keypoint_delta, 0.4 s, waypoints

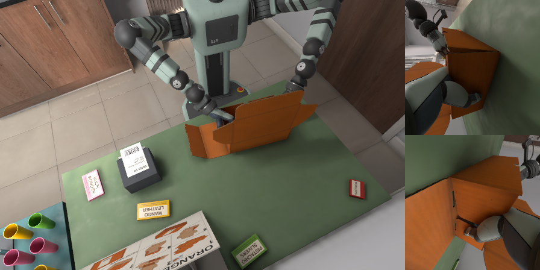R 26 788 457, 9 62 -78, 99 5 15, 0, tips 9 32 104, 18 41 105, 2 42 104, -10 41 103. L 235 793 522, 13 82 -56, 97 1 24, 5, tips 10 -32 104, 17 -49 103, 4 -49 105, -10 -50 102. Base. Camera 821, -7 86 51, 100 9 0

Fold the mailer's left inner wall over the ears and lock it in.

R497514500502495496502495496t509540473i497478486m503489493r501493496 L503497499502499500494499498t500501500i500500500m500499500r500499500 B500500500
